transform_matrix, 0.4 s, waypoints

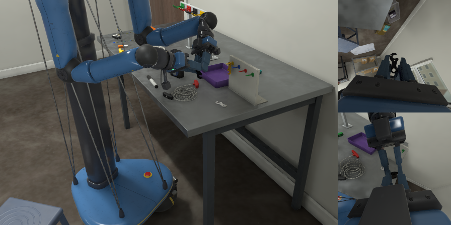R 452 53 223, 35 82 -44, 86 -10 49, 19. L 460 82 207, 26 -76 -59, 85 -11 51, 30. Base. Camera 1035 -967 724, -49 71 -51, 84 54 -6
right matrix: -0.360 0.864 0.351 0.452 0.556 -0.104 0.825 0.053 0.750 0.492 -0.443 0.223; gripper: 0.019
left matrix: 0.452 0.854 0.258 0.460 0.638 -0.107 -0.763 0.082 -0.624 0.509 -0.593 0.207; gripper: 0.030
base: 0.000 0.000 0.000

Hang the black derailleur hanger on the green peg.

right matrix: -0.304 0.883 0.357 0.470 0.599 -0.115 0.793 0.066 0.741 0.455 -0.494 0.214; gripper: 0.000
left matrix: 0.452 0.854 0.257 0.428 0.637 -0.108 -0.763 0.116 -0.624 0.509 -0.593 0.223
